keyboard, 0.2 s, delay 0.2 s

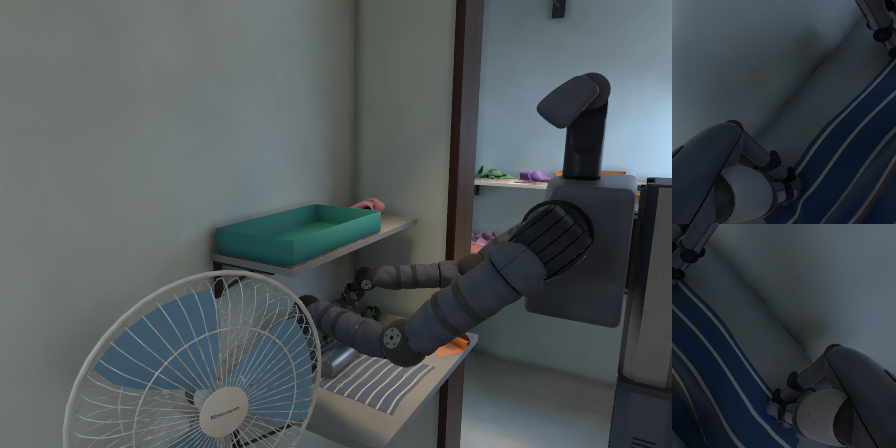R -21 643 1373, -1 100 0, -97 -1 26, 0, tips 14 52 123, 23 53 126, 4 50 125, -12 47 122, -27 49 110. L -127 643 1218, -1 100 1, 63 2 -78, 0, tips 17 -48 124, 23 -53 127, 7 -47 126, -13 -47 122, -28 -49 110. Base. Camera 1419, 0 21 98, 100 0 0

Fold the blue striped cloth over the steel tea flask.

R> a2 r1 w1 thumb -3 -28 12 index 2 16 6 middle -1 10 3 ring 0 6 0 little 0 6 0 L> a1 r1 w1 thumb -3 28 12 index 1 -14 5 middle 0 -12 4 ring 0 -7 0 little 0 -7 0
